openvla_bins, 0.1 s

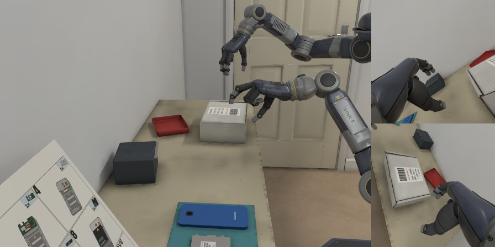R 194 -212 1343, 4 93 37, -83 24 -50, 75, tips 15 1 124, 24 91 125, 6 92 125, -9 41 66, -21 39 60. L 175 -44 1019, -63 69 36, 76 62 16, 75, tips 15 -2 125, 24 -92 126, 6 -92 125, -10 -40 66, -21 -39 59. Base. Camera 1343, -4 -93 -37

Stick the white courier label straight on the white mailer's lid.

done
